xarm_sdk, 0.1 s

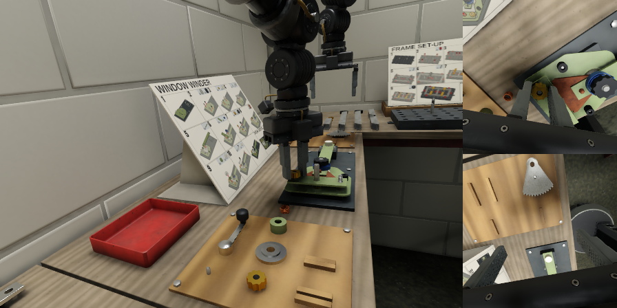R 484 -324 1033, 0 0 -100, -98 -20 0, 110. L 450 68 916, 0 0 -100, -58 -81 0, 26. Base. Camera 236 549 1126, 59 -75 -29, -80 -59 -11
right.set_servo_cartesian([484.0, -323.6, 1033.0, 179.9, -0.2, -78.4])
right.set_gripper_position(850)
left.set_servo_cartesian([449.7, 68.4, 916.4, -180.0, 0.2, -35.8])
left.set_gripper_position(203)
base.move(0.0, 0.0, 0.0)

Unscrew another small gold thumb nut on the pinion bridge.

right.set_servo_cartesian([483.9, -324.1, 1033.0, 179.9, -0.2, -78.4])
left.set_servo_cartesian([449.3, 67.9, 916.2, -179.9, 0.3, -36.0])
left.set_gripper_position(288)
